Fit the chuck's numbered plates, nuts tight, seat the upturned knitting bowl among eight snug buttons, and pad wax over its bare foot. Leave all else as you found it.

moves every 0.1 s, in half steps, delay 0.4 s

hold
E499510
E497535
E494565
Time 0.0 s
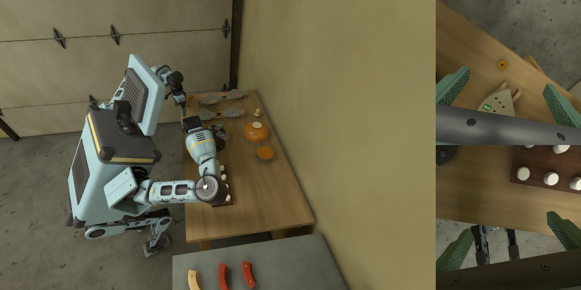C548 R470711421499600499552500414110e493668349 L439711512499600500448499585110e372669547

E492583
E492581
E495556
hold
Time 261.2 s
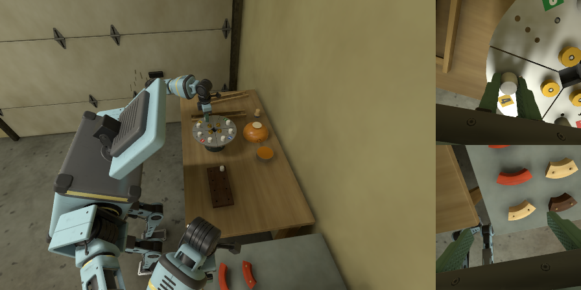C548 R489690298500600500515500401110e445665242 L480711491500600500527500404023e408672516

L500520500
hold
hold
L500510500
L500502500
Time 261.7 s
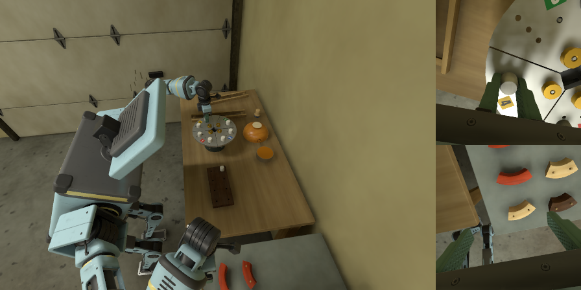C548 R489690298500600500515500401110e445665242 L480712491501600500527500404023e408672516

L500500500
hold
hold
L500498500500500500515
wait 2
L500500500
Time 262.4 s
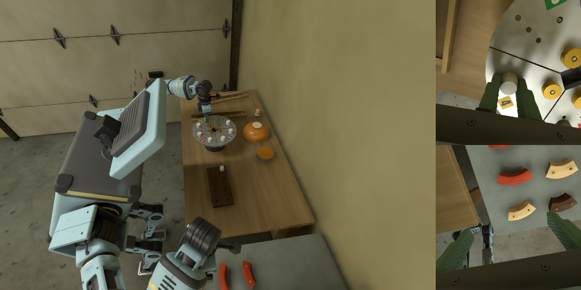C548 R489690298500600500515500401110e445665242 L480712491500600500527500404023e408673516

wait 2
L500478498
L504456490
L512456461500496500500
L523472429500494502503
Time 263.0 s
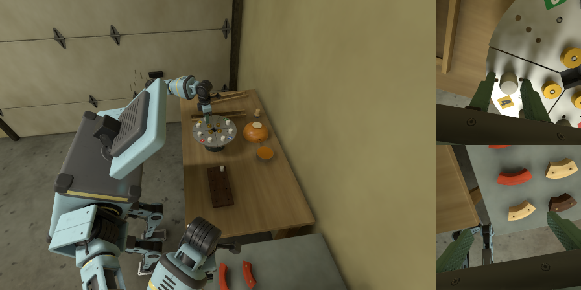C548 R490690298500600500515500401110e445665242 L480712491500600500527500404038e408672516

L530486410500492500500e559484475
L531494402500492500500e561486469
L532498400500492500500e564488465
L532502400498492500500e567492460
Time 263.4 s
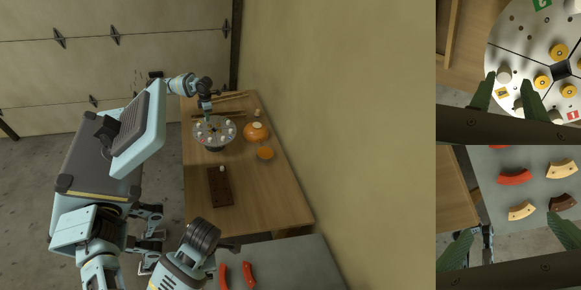C548 R489690299500600500515500401110e445665242 L481705488500600500529500404038e411670515

L531500402498492500500e566492455
L532502400500492500500e566492450
L532500400500492500500e565490443
L532500400500490500500e558488438
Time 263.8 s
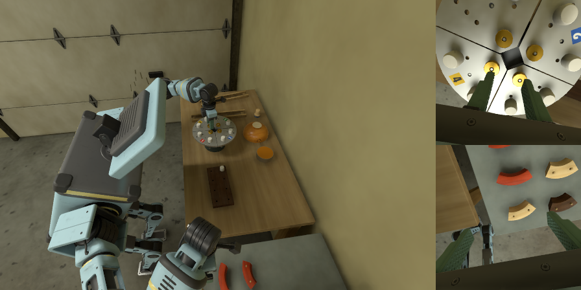C548 R489690298500600500515500401110e445664242 L488703467500600500534500406041e425668508

L531504402498490500500
L531512406498492500500
L527536419500492500500
L520566436500492500500
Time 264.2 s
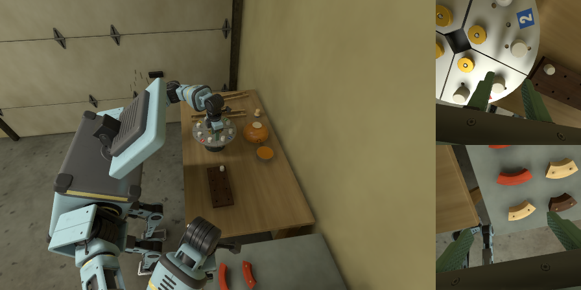C548 R489690298500600500515500401110e445664242 L495703445500600500540500408041e439666497

L512586463500492500500e515536482
L504590484500492498500e505536497
L500574498
L500556500500498500500
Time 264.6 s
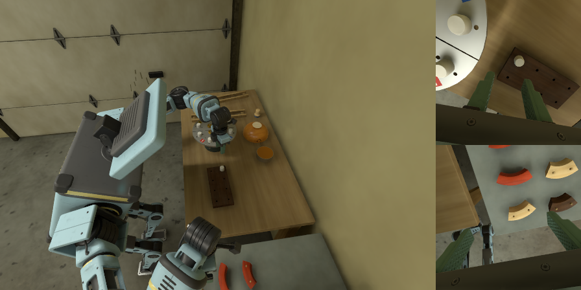C548 R489690298500600500515500401110e445665242 L501707425499600500546500411041e451666483

L502530500
L500510500
hold
hold
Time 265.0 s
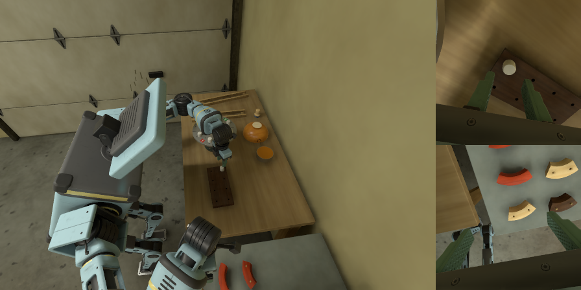C548 R490690299500600500515500401110e445664242 L502725420500600501551501414041e453674480

L500520500
L502540498
L502546498
L500538500
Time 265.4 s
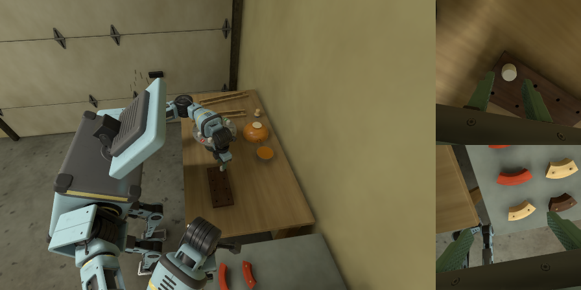C548 R489690298500600500515500401110e445664242 L502729420500600500551501414041e453676480

L500522500
L500506500
hold
L500500500500500498460
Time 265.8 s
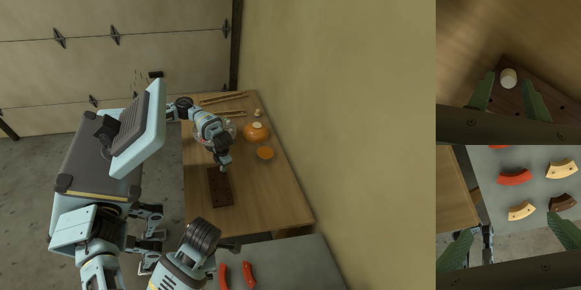C548 R490690298500600500515500401110e445664242 L503735420499600500551501414041e453680480

L500500500
hold
hold
hold
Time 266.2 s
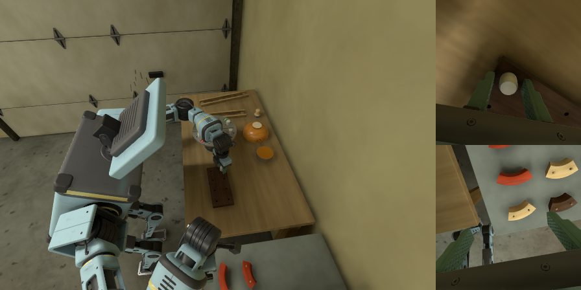C548 R489690298500600500515500401110e445664242 L503738420500600500551500414041e453681480

hold
L500474500
L500446502
L499422506e499456504
L498408512e495448507
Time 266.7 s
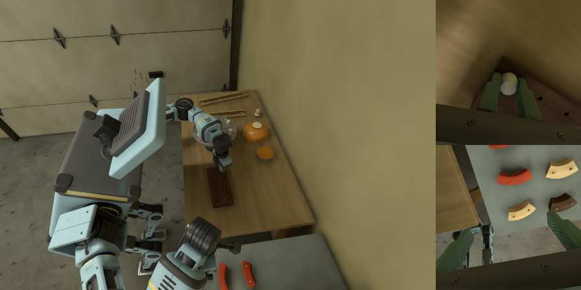C548 R490690298500600500515500401110e445664242 L503738420500600500551500414023e453681480

L499398520e493448507
L497398530498500502500e488452512
L496412552e478462527
L495432574e470472536
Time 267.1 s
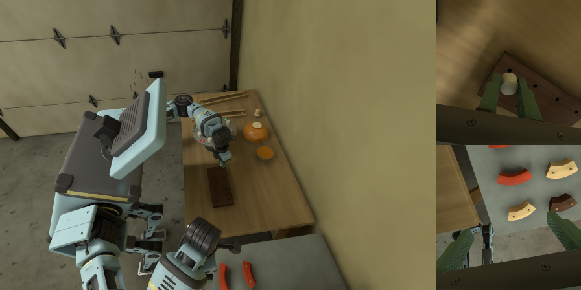C548 R490691298500600500515500401110e445665242 L503726421501600501551500414023e453676480

L494460594e460484548
L494484604
L493496608
L493502608
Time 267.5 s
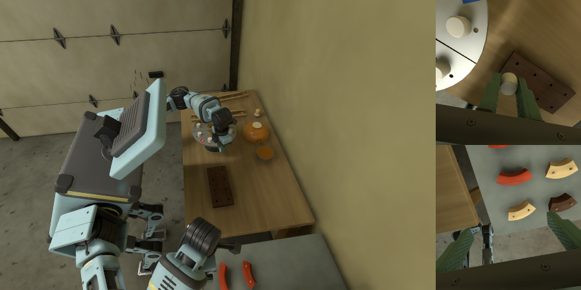C548 R490690298500600500515500401110e445665242 L502705430500600500551500414023e450666484

L493502610
L493500610e453504539
L493500608e456500534
L494500606e461502528
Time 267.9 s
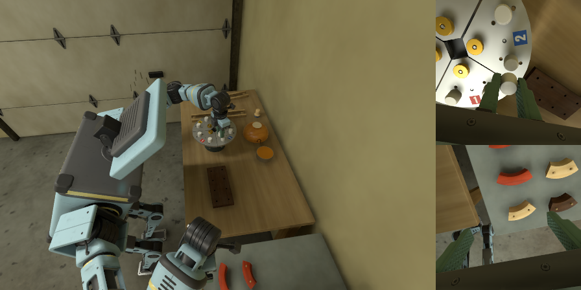C548 R490690298500600500515500401110e445665242 L501701452500600499551499414023e441665495

L492508604e466508525
L494514594e471508520
L496528566e482510513
L499536534
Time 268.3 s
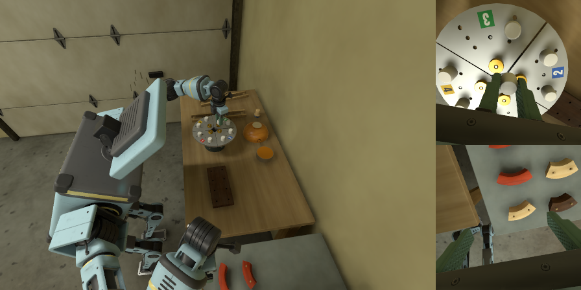C548 R489690298500600500515500401110e445665242 L499702476500600499551499414023e431666504

L500526512
L500508502
hold
hold
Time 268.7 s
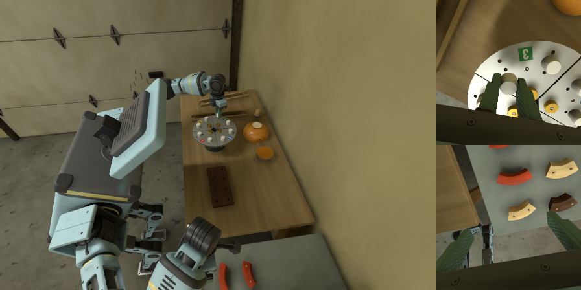C548 R489690299500600500515500401110e445665242 L498706493500600499551499414023e424668508

hold
hold
L500502500
L500506500
L500510500502498500500
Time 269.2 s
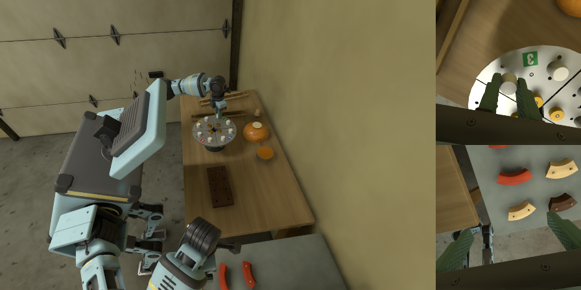C548 R490690298500600500515500401110e445665242 L498708494500600499551500414023e424669509

L500512500
L500512500500500500500
L500512500
L500514500
L500516500
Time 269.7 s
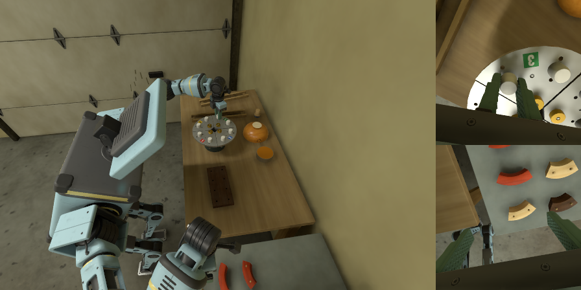C548 R489690298500600500515500401110e445665242 L498710494500600500552500414023e424670509

L500518502
L500522502
L500524500
hold
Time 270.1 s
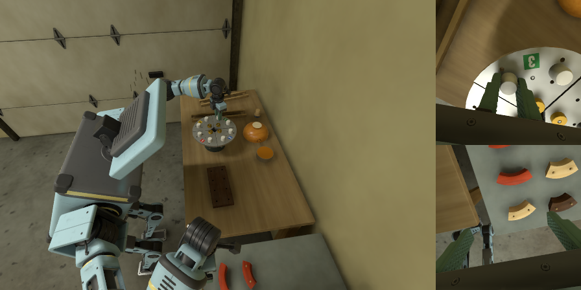C548 R489690298500600500515500401110e445665242 L498711494500600500551500414023e423670509

hold
L500510500
L500500500
L500498500
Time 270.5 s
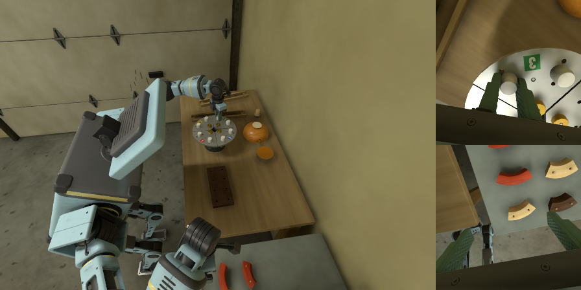C548 R489690298500600500515500401110e445665242 L498712494501600500551500414023e423671509

hold
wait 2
L500498500500500500515
hold
hold
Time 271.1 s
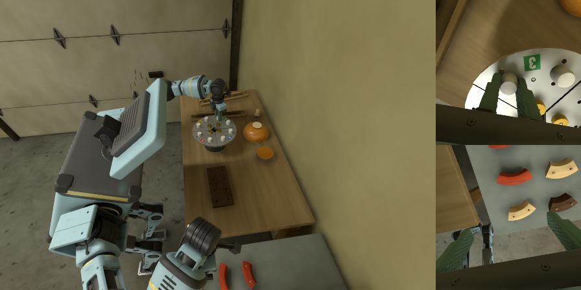C548 R489690298500600500515500401110e445665242 L498712494500600500551500414023e423671509

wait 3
L500482500
L500462500
L500454500
L498462500
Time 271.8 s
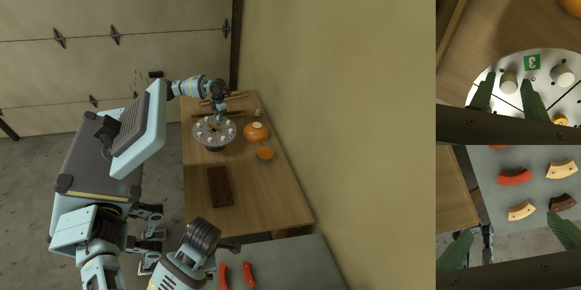C548 R490690298500600500515500401110e445665242 L498712494500600500551500414038e423671509

L498478500
L500492500
hold
hold
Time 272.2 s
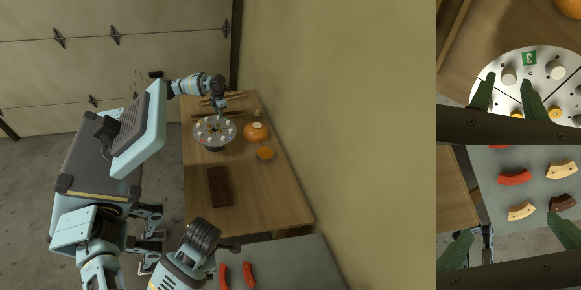C548 R489690298500600500515500401110e445665242 L498705494500600500551500414038e424669508

hold
B500502500
B500507500
B500514500
B500519500
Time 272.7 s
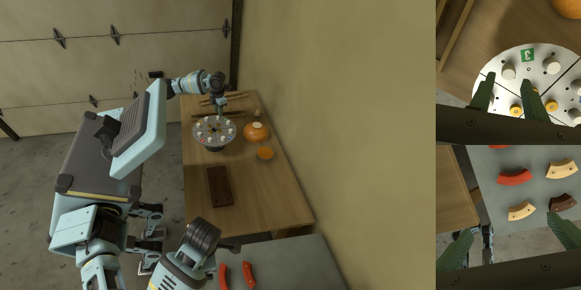C548 R490690298500600500515500401110e445665242 L498702494500600500551500414038e425668508

B501524500
B501528500
B501531500
B500533501
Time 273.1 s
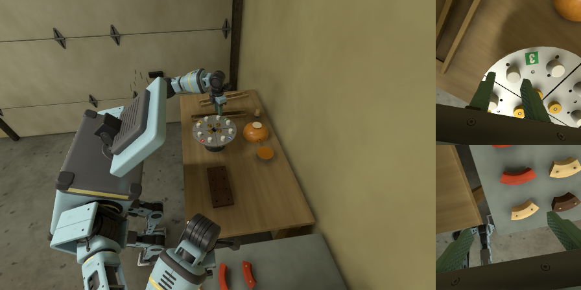C548 R489690302500600500515500401110e445665245 L498702498500600500551500414038e424668511

B500535501
B501536500
B501536500
B501536500
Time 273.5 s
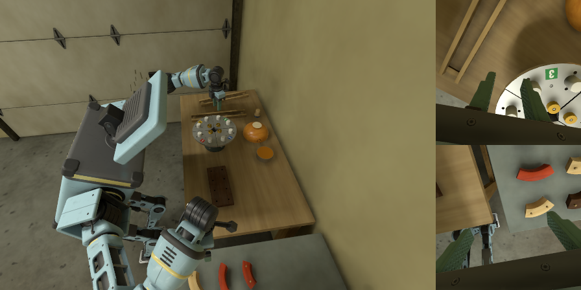C548 R487690315500600500515500401110e443665257 L496702510500600500551500414038e423668522

B500534500
B500530500
B501527500
B501523500
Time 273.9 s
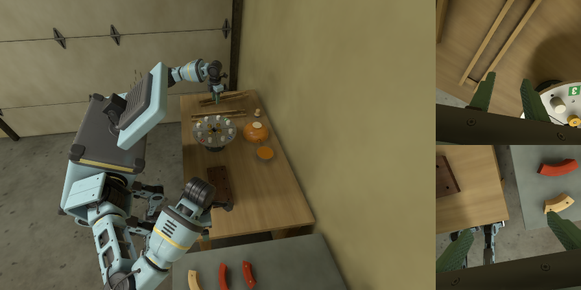C548 R485690331500600500515500401110e441665272 L494702526500600500552500414038e420668538

B500518500
B500513501
B500508501
B502503500
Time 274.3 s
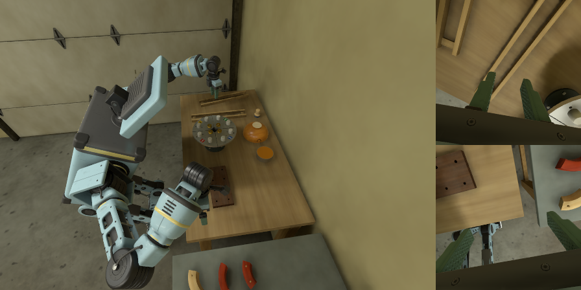C548 R484690343500600500515500401110e439665286 L492702539500600500552500414038e419668552

B510500499
B523499499
B537500500
B548500500
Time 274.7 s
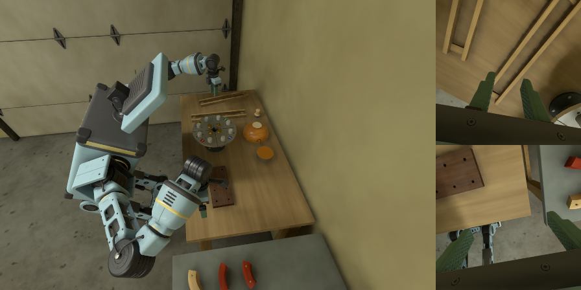C548 R483690349500600500516500401110e439665292 L491702545500600500552500414038e417668558

B556500499
B560500499
B559500499
B555500500
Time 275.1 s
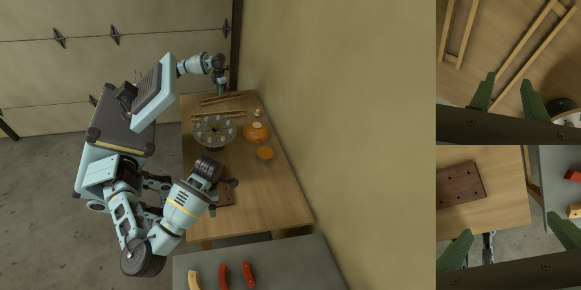C548 R494690350500600500515500401110e447665293 L502702546500600500552500414038e426668559

B547500500
B535500500
B521500499
B508500499
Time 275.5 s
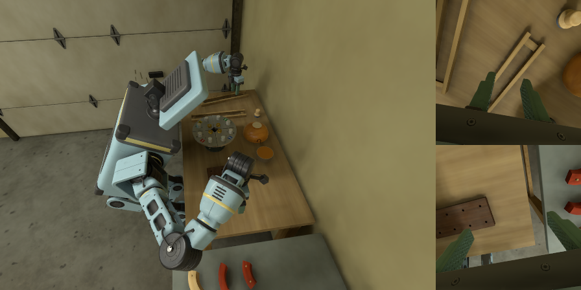C548 R520691353500600500515500401110e472665297 L529702549500600500551500414038e452668563

hold
hold
hold
hold
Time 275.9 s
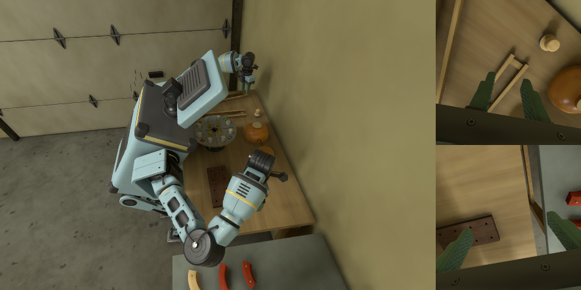C548 R534691356500600500515500401110e488665299 L543703551500600500551500414038e468668565

hold
hold
L501500496
L505504479
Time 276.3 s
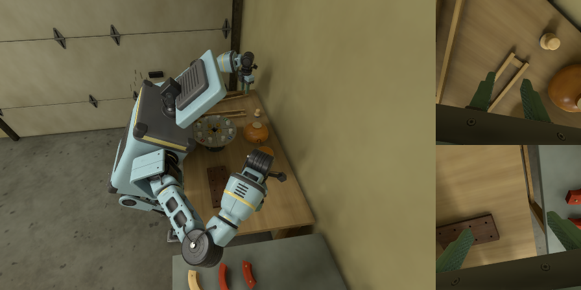C548 R532690355500600500515500401110e488665299 L542702551500600500551500414038e468668565

L513506457500500500537
L518508434
L523512416
L524514409
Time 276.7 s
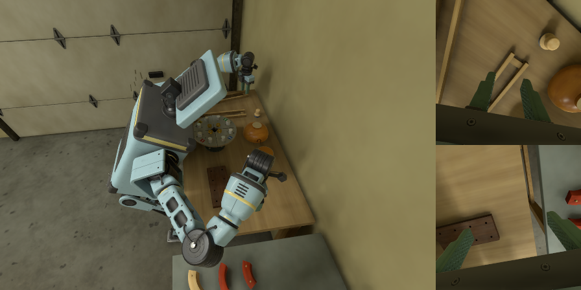C548 R532690355500600500515500401110e488665299 L542702550500600500551500414038e468668565

L526514407e544494466
L527514405
L525512405
L525512403
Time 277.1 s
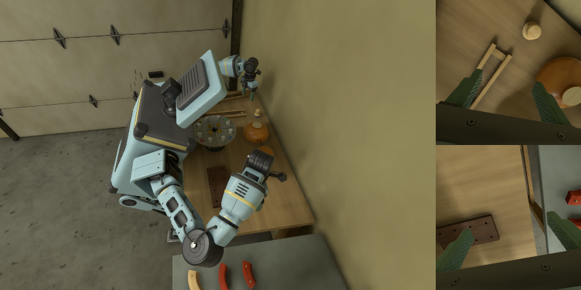C548 R533690355500600500515500401110e488665299 L546705535500600500551500414075e474669561

L527514405
L526518411
L522522420e535504453
L515528444e525506465
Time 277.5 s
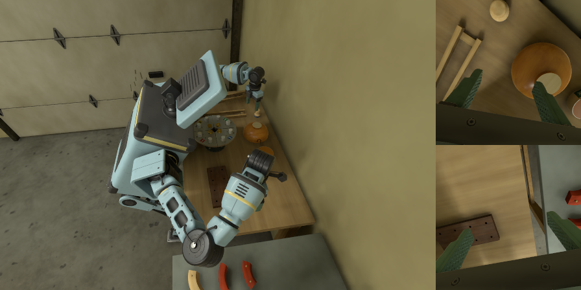C548 R533690355500600500515500401110e488665299 L551707514500600500551500414075e484668553

L507532469e510512485
L504524488
hold
L500498500
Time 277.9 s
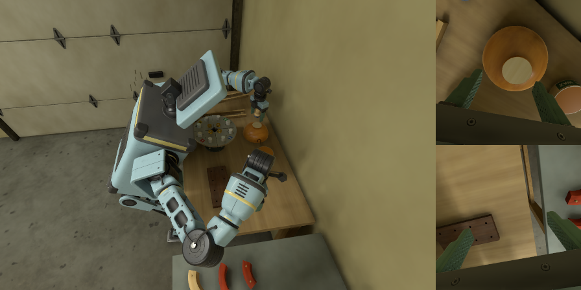C548 R533690355500600500515500401110e488665299 L556712496500600500551500414075e494670541

hold
hold
hold
L502516500
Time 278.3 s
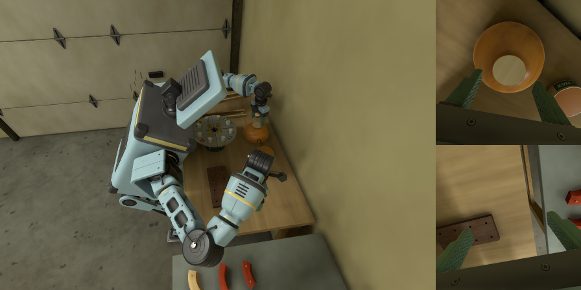C548 R533690355500600500515500401110e488665299 L557716493500600500551500414075e495671539

L502532498
L502540498
L502538500
L500534500
L500526500
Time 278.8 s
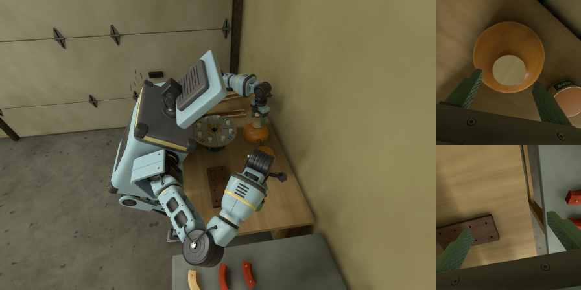C548 R533690355500600500515500401110e488665299 L557717493500600500551500414075e495672539

L500514500
hold
L500500500
L500500500500500500460
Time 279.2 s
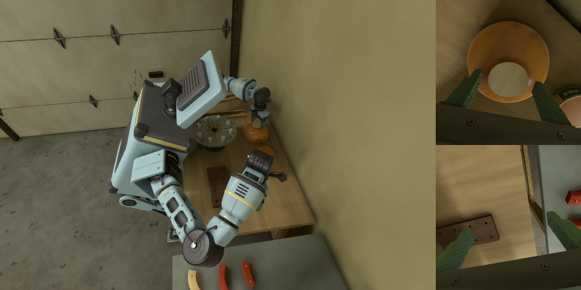C548 R533690355500600500515500401110e488665299 L557725493500600500551500414075e495676539

L500500500500500500460
L500500500500500500460
L500502500500500500460
L500504500500500500490
L500504500500500500490
